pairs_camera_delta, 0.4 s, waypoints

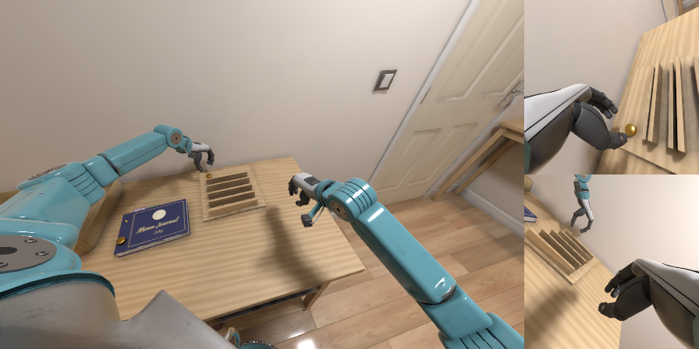R 108 72 557, -10 53 84, -34 -81 47, 22, tips 15 28 124, 21 65 126, 4 65 125. L -247 -39 765, 0 74 67, -43 60 -67, 40, tips 15 -19 124, 24 -74 125, 7 -74 125. Base. Head 28 42. Camera 560, 0 -74 -67

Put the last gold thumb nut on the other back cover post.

R: position x=+0 y=+0 z=+0 grip=+1 thumb thumb_x=+0 thumb_y=+0 thumb_z=+0 middle middle_x=+0 middle_y=+0 middle_z=+0 | L: position x=+3 y=+38 z=+35 rotation rx=+0.1 ry=+0.0 rz=+0.0 grip=+1 thumb thumb_x=+0 thumb_y=+0 thumb_z=+0 index index_x=+0 index_y=+0 index_z=+0 middle middle_x=+0 middle_y=+0 middle_z=+0 | head pan=-0.1 tilt=+0.1
